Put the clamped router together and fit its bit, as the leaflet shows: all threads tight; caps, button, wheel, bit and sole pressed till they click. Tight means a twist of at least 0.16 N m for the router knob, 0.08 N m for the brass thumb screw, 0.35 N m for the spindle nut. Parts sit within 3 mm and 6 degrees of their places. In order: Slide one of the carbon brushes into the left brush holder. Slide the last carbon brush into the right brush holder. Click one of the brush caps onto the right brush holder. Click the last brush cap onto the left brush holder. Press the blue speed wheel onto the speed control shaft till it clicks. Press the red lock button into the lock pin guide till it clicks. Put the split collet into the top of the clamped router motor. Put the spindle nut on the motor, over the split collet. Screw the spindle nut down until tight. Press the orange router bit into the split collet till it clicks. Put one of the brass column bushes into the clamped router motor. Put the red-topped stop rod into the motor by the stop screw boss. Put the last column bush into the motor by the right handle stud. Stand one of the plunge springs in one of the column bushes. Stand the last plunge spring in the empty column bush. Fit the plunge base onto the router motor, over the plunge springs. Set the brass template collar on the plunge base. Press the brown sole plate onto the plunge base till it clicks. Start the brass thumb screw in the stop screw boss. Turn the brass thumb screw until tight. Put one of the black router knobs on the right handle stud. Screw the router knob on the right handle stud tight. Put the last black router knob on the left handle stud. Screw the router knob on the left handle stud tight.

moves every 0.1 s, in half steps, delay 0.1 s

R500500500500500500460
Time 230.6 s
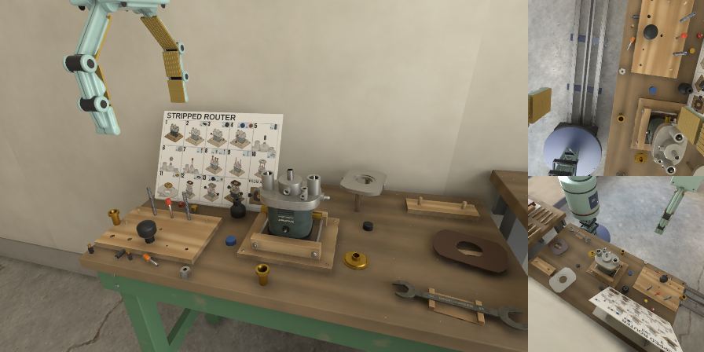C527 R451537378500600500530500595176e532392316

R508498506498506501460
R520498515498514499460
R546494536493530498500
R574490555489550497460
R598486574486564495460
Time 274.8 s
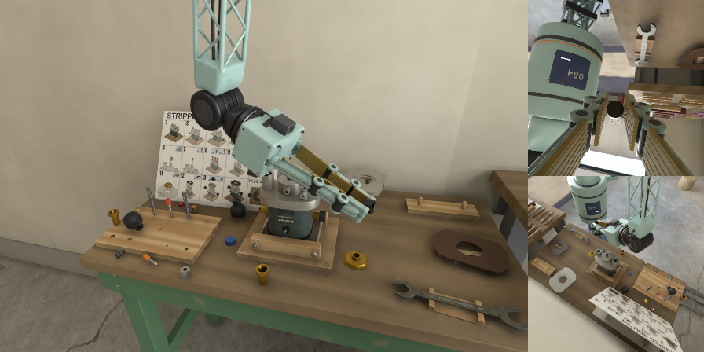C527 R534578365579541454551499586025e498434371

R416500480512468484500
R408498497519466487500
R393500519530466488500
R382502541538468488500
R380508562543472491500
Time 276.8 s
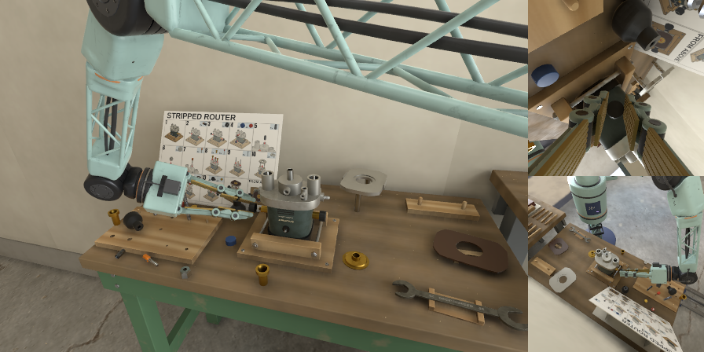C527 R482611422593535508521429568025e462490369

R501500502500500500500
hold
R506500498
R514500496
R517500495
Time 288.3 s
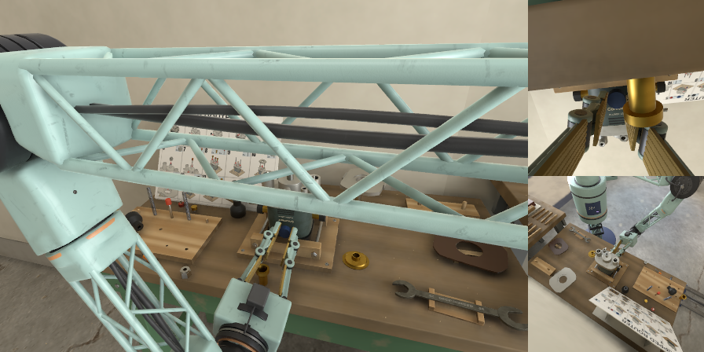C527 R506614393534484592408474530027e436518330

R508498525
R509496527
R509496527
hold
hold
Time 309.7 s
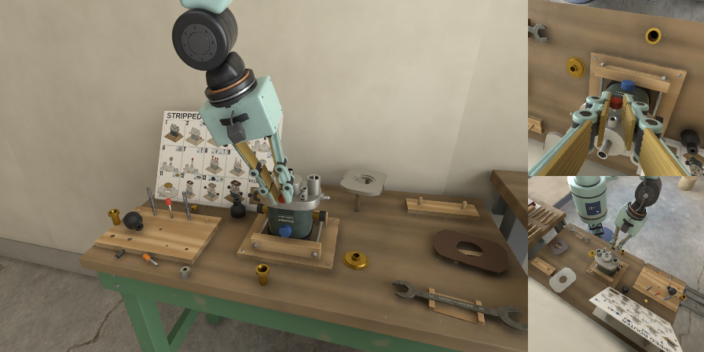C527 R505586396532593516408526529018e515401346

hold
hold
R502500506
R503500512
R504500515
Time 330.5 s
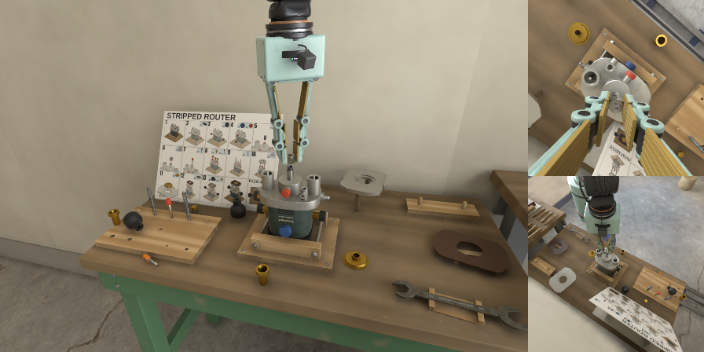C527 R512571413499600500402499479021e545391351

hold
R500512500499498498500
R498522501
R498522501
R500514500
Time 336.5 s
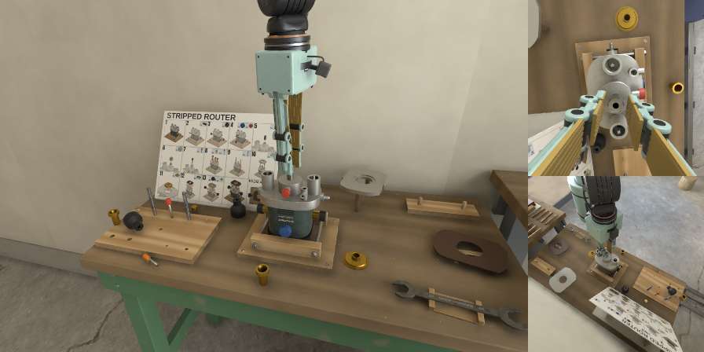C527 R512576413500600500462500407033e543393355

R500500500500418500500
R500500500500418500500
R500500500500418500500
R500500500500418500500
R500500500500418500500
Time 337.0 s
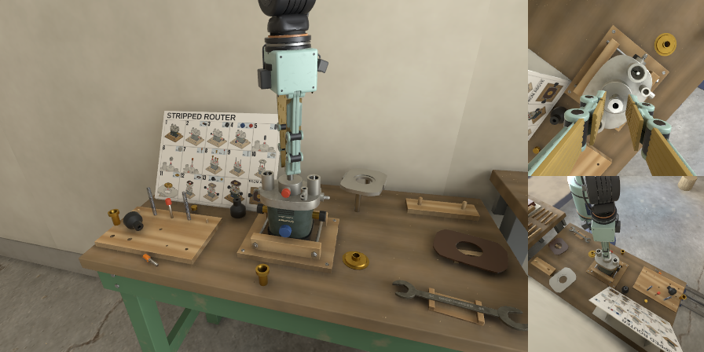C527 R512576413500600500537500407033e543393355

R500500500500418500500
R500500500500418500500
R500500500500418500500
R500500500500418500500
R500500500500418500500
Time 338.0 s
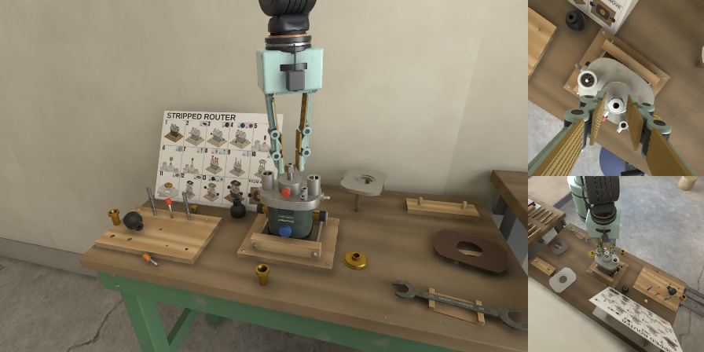C527 R512576413500600500592500539033e543393355

R500500500500418500500
R500502500500418500500
R500500500500418500500
R500500500502418499500
R500500500502418499500
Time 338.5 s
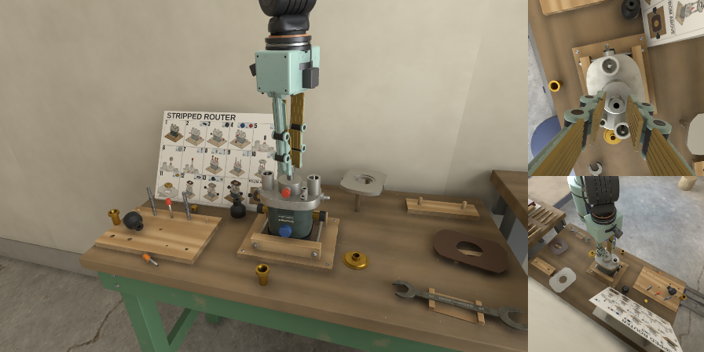C527 R512576413500600500547500588033e543393355

R500498500500420500500
R501500502500420500500
R500500500500418500500
R499500498500418500500
R500500500500418500500
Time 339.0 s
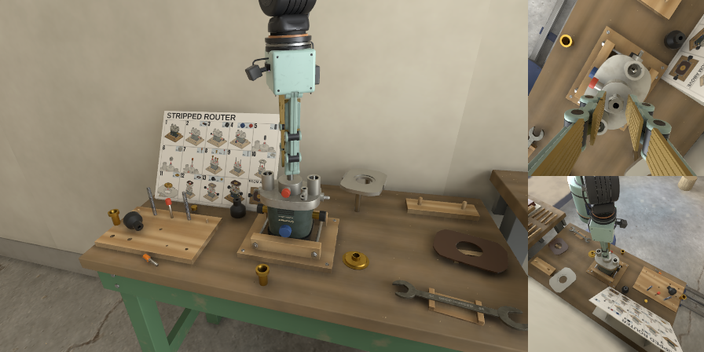C527 R512576413500600500466500594033e543393355

R500500500500418500500
R500500500500418500500
R500500500500418500500
R500500500500418500500
R500500500500438500481
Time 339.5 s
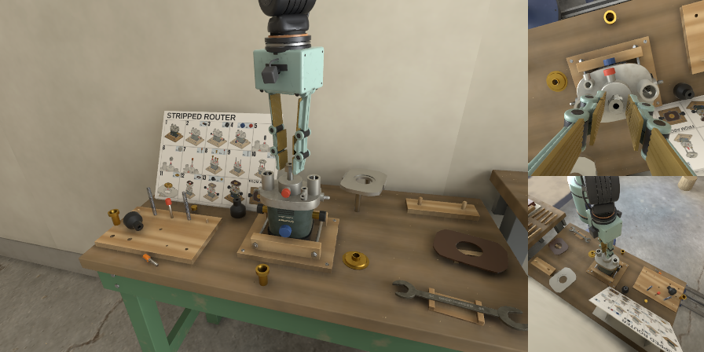C527 R512576413500600500414500552033e543393355

R500500500500470500500
hold
hold
R500500500500520500500
R500500500500552500500
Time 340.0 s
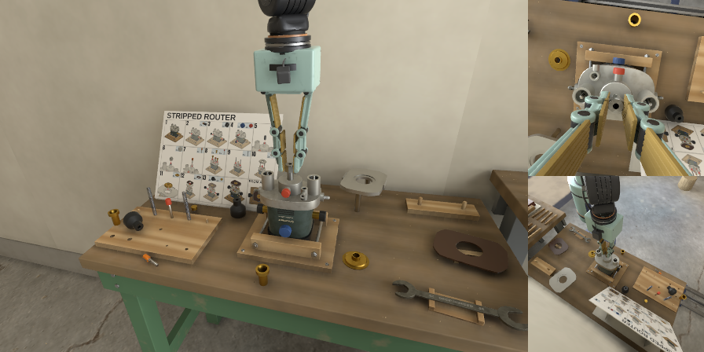C527 R512576413500600500406500534021e543393355

R500500500500576500500
R500500500500584500490
R500500500500582500500
R500500500500582500500
R500500500500582500500
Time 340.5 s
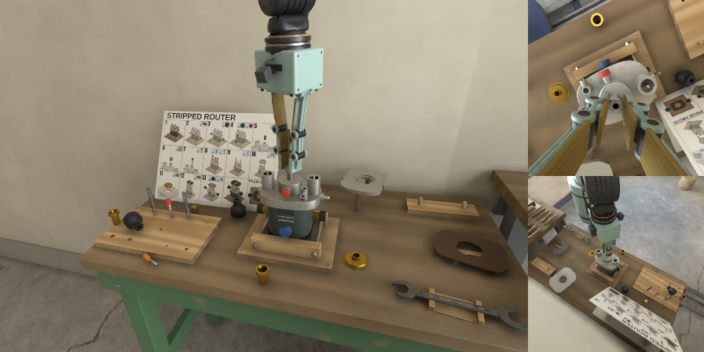C527 R512576413500600500456500590021e543393355

R500500500500582500500
R500500500500582500500
R500500500500582500500
R500500500500582500500
R500500500500582500500
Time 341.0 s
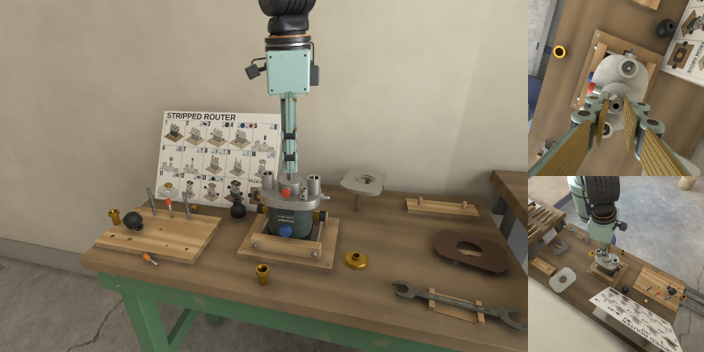C527 R512576413500600500523500597021e543393355

R500500500500582500500
R500500500500582500500
R500500500500582500500
R500500500500582500500
R500500500500582500500
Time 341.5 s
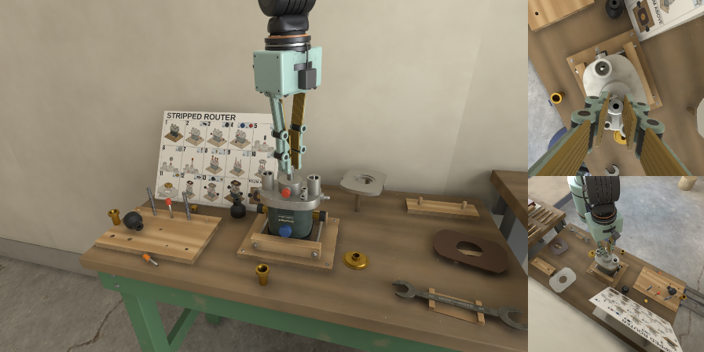C527 R512576413500600500584500555021e543393355

R500500500500580500500
R500500500500582500500
R499500498500582500500
R499500498500582500500
R499500498500582500500
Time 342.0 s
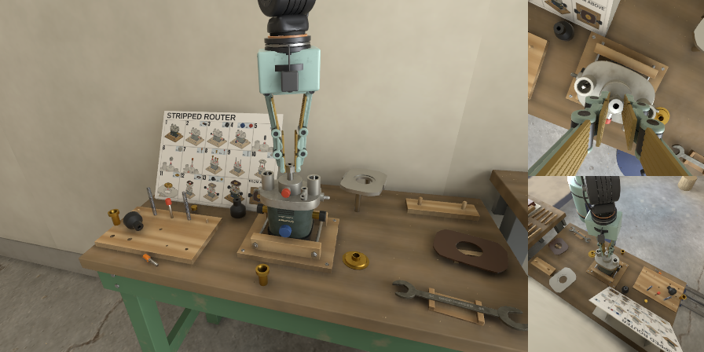C527 R512576413500600500598500483021e543393355

R500500500500582500500
R500500500500580500500
R500500500500582500500
R499500498500582500500
R499500498500582500500
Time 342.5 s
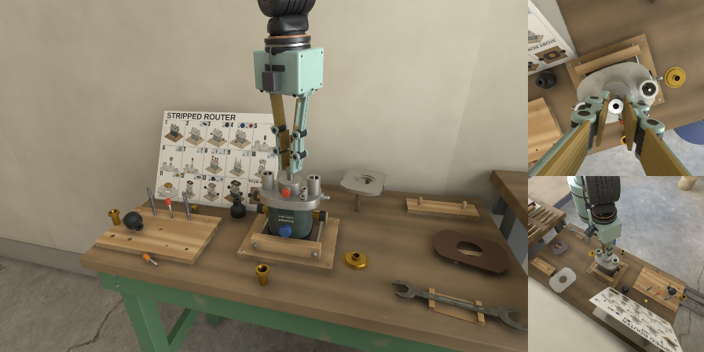C527 R512576413500600500559500419021e543393355

R500500500500582500500
R500500500501582502500
R500500500501582502500
R500500500500582500500
R500500500500582500500
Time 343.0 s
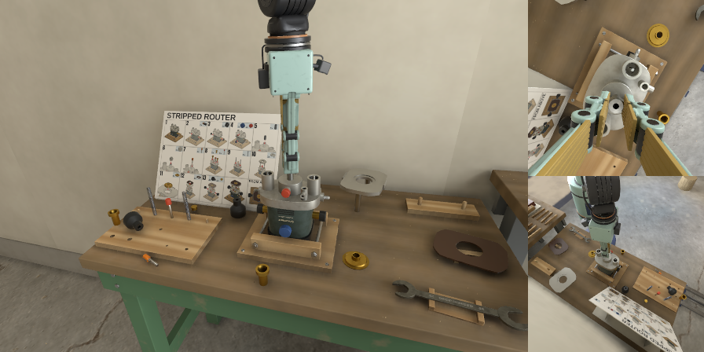C527 R512576413500600500488500401021e543394355

R500500500500582500500
R500500500500582500500
R500500500500574500500
R500500500500544500500
hold
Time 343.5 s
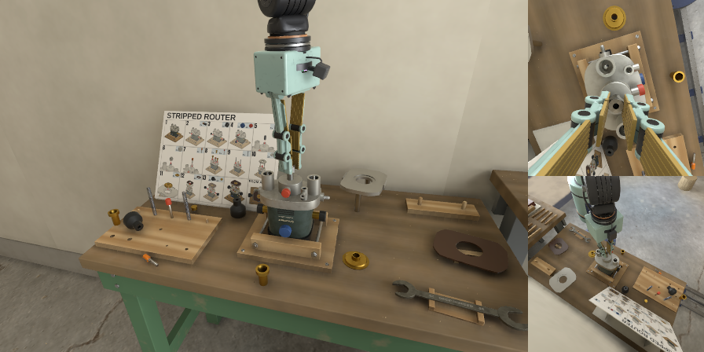C527 R512576413500600500426500433021e543394355

R500500500500502500500
hold
hold
R500500500500500500512
hold
R500500500500498500500
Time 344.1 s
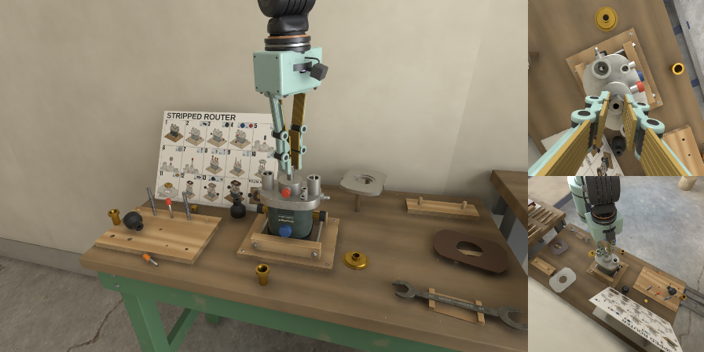C527 R512576413500600500424500434022e543394355

R500500500500492500500
R500500500500466500500
R500500500500438500500
R500500500500422500500
R500500500500418500500
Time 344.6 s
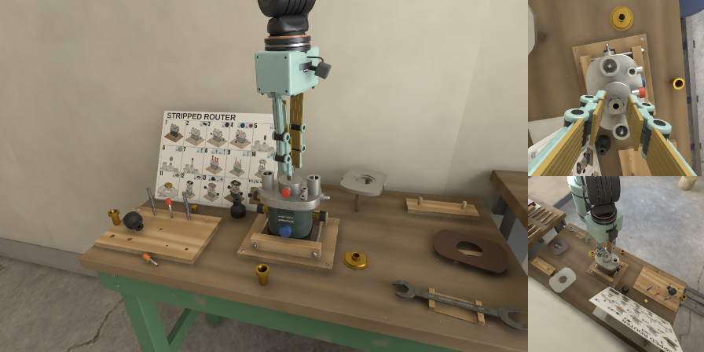C527 R512576413500600500455500411033e543394355

R500500500500418500500
R500500500500418500500
R500500500500418500500
R500500500500418500500
R500500500500418500500
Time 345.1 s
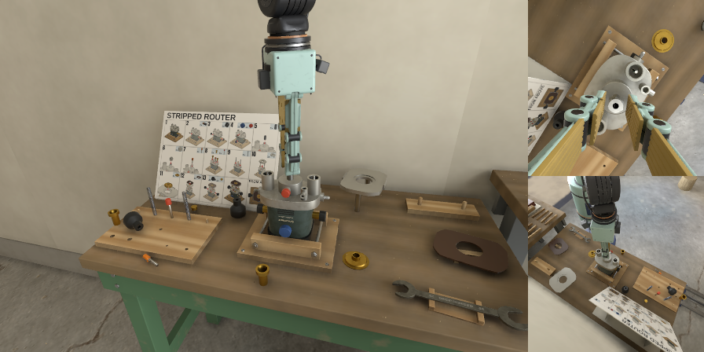C527 R512576413500600500529500404033e543393355

R500500500500418500500
R500500500500418500500
R500500500500418500500
R500500500500418500500
R500500500500418500500
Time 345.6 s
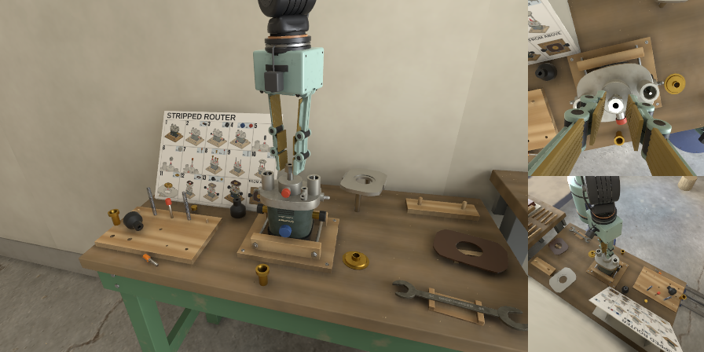C527 R512576413500600500587500451033e543393355

R500500500500420500500
R500500500500420500500
R500500500500418500500
R500500500500418500500
R500500500500418500500
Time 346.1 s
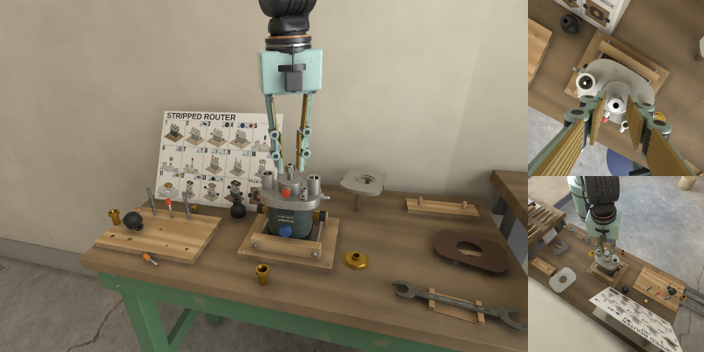C527 R512576413500600500597500524033e543393355

R500500500500418500500
R500500500500418500500
R500500500499418498500
R500502500499418498500
R498502501500418500500
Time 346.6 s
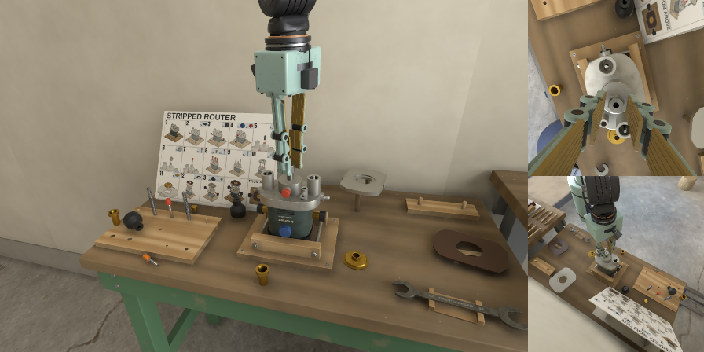C527 R512576413500600500554500584033e543394355

R500500500500418500500
R500498500500418500500
R500500500500420500500
R500500500500418500500
R500500500500418500500
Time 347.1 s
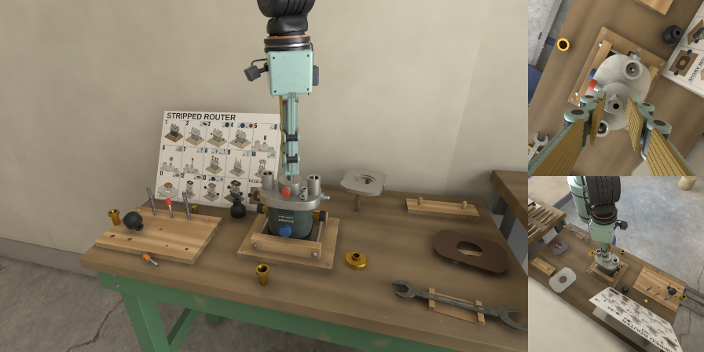C527 R512576413500600500481500598033e543394355

R500500500500418500500
R500500500500418500500
R500500500500418500500
R500500500500420500500
R500500500500420500500
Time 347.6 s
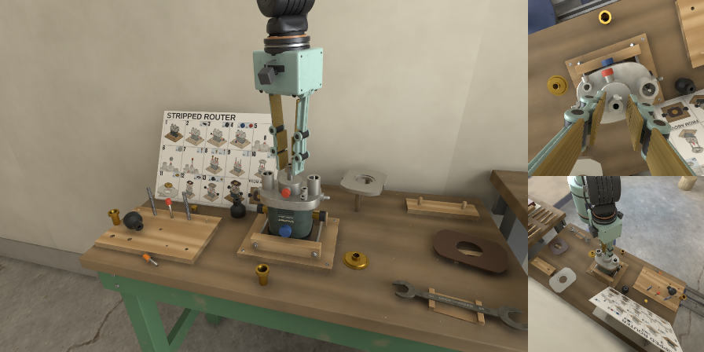C527 R512576413500600500419500558033e543394355

R500500500500436500481
R500500500500468500500
hold
hold
R502500499500520500500
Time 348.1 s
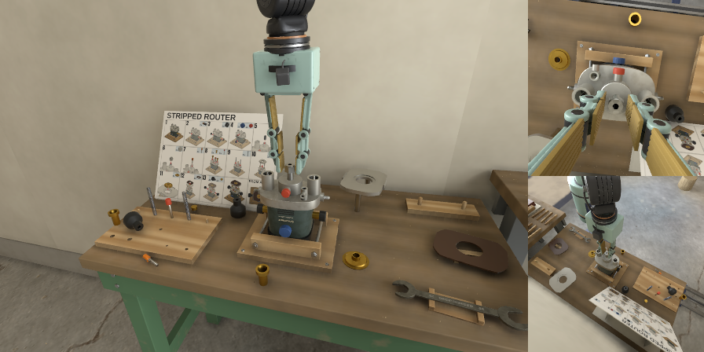C527 R512576413500600500405500532032e543394355

R500500500500552500500
R500500500500576500500
R500500500500584500500
R500500500501584502500
R500500500500582500490
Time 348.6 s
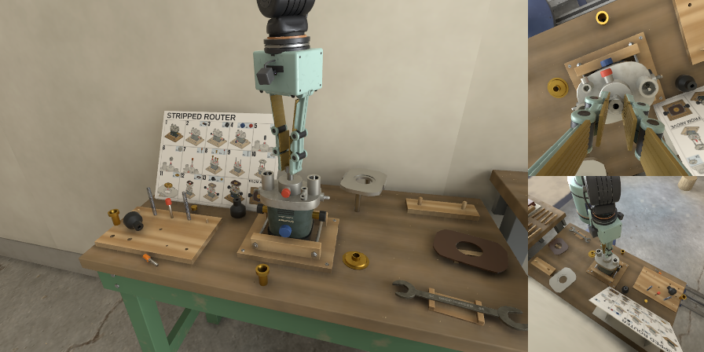C527 R512577413500600500443500582021e543394355

R500500500500582500500
R500500500500582500500
R500500500500582500500
R500500500500582500500
R500500500500582500500
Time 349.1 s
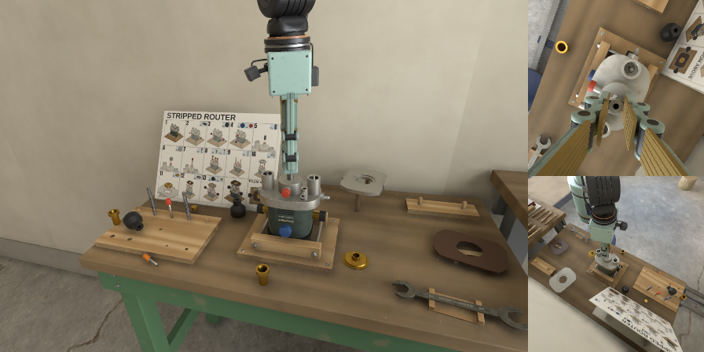C527 R512577413500600500523500597021e543394355

R502500499500582500500
R502500499500582500500
R500500500500582500500
R500500500500582500500
R499500498500582500500
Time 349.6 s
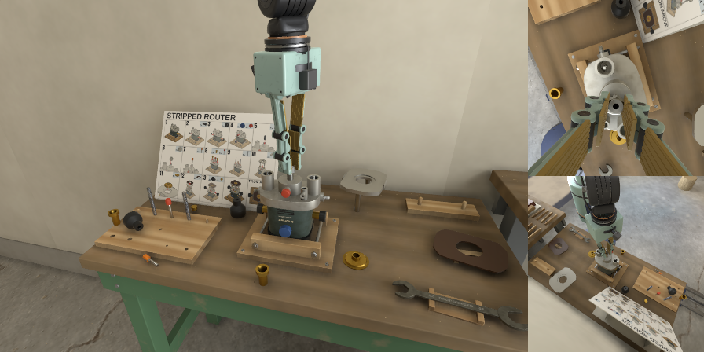C527 R512577413500600500579500561021e543394355

R500500500500582500500
R499500498500580500500
R500500500500580500500
R499500498500582500500
R499500498500582500500
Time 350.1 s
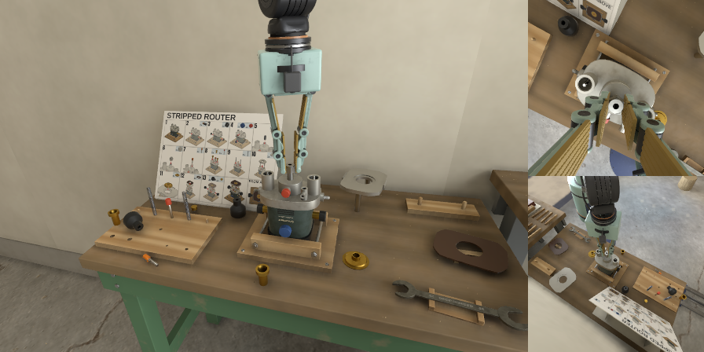C527 R512577413500600500600500490021e543394355

R499500498500582500500
R499500498500582500500
R499500498500582500500
R499500498500582500500
R499500498500582500500
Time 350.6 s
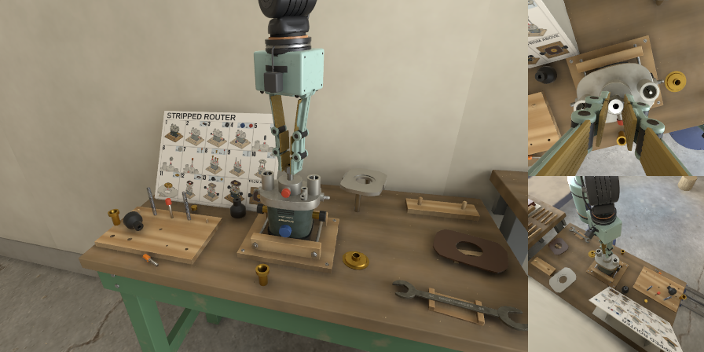C527 R512577413500600500565500424021e543394355

R499500498500582500500
R500500500500582500500
R500500500500582500500
R500500500500582500500
R498500501500582500500
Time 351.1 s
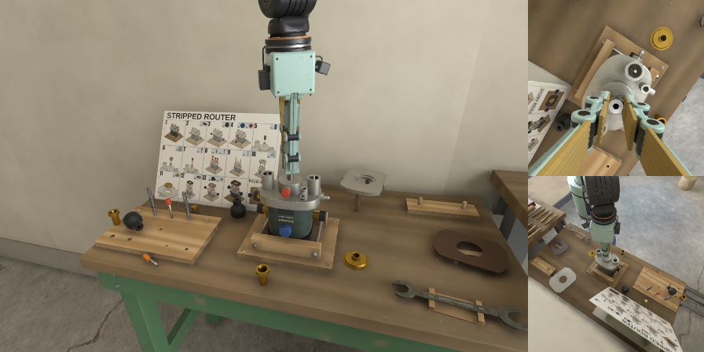C527 R512577413500600500488500401021e543394355

R498500501500582500500
R500500500500582500500
R500500500500582500500
R500500500500574500500
R500500500500544500500
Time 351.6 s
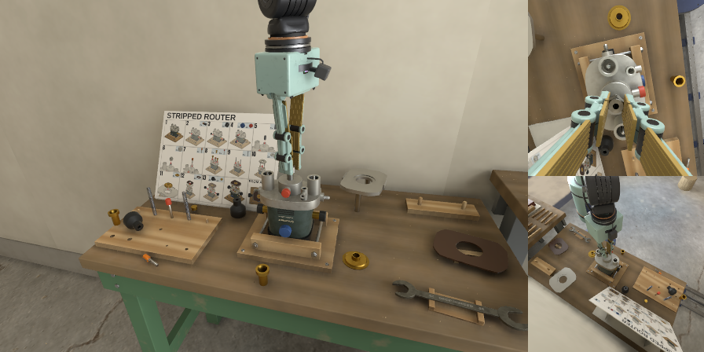C527 R512577413500600500429500429021e543394355

hold
R500500500500502500500
hold
hold
R500498500500500500512
hold
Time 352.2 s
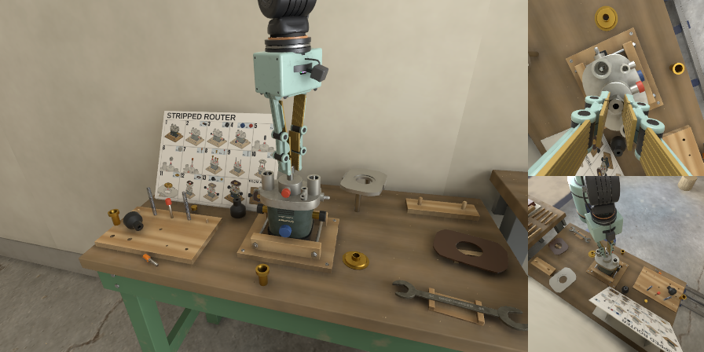C527 R512577413500600500425500434021e543394355

R500498500500498500500
R500500500500492500500
R500500500500466500500
R500500500500438500500
R500500500500422500500
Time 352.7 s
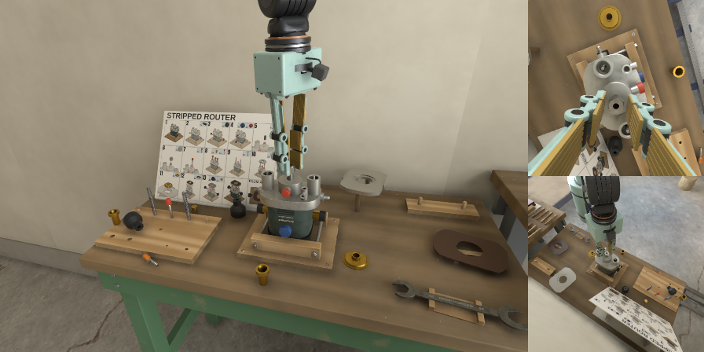C527 R512577413500600500437500423033e543394355

R500500500500418500500
R500500500500418500500
R500500500500418500500
R500500500500418500500
R500500500500418500500
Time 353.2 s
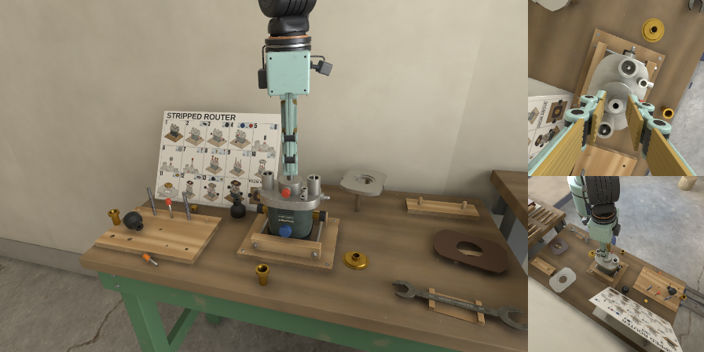C527 R512577413500600500507500400033e543394355

R500500500500418500500
R500500500500418500500
R500500500500418500500
R500500500500418500500
R500500500500418500500
